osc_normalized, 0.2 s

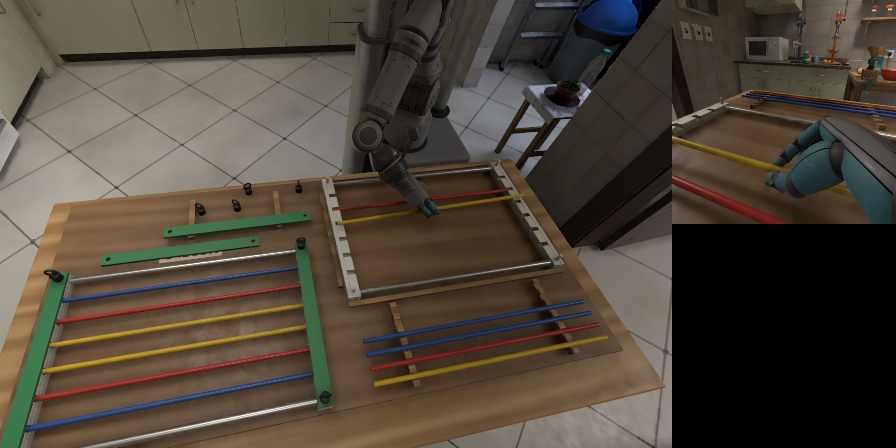R 432 -77 40, 9 71 -70, 99 -2 11, 0, tips 12 30 104, 13 48 105, 5 35 61. Base. Camera 829 -414 612, -55 16 -82, 19 98 6

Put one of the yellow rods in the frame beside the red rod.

[0.000, -0.005, -0.033, 0.000, 0.000, 0.000, 1.00, 0.000, 0.000, 0.000, 0.000, 0.000, 0.000, 0.000, 0.000, 0.000, 0.000, 0.000, 0.000]
